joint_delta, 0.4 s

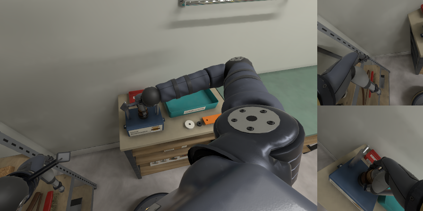R joints 61 65 -87 122 29 -71 86, 480 -282 129, 0 0 -100, 96 -28 0, 43, tips 15 17 124, 21 73 125, 4 75 126, -12 69 122, -28 72 109. L joints 32 33 -49 137 18 -107 60, 421 120 201, 0 0 -100, -100 0 0, 96, tips 15 12 123, 21 -106 124, 4 -106 125, -13 -107 122, -28 -104 102. Torso joints 778. Base. Head -43 50. Camera 107 -52 685, 47 -44 -77, -68 -73 0

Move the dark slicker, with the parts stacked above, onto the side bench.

R540519535536565458466484t501516497i499488498m500491498r500497500l500497500 L500500500501500500500500 B500500500
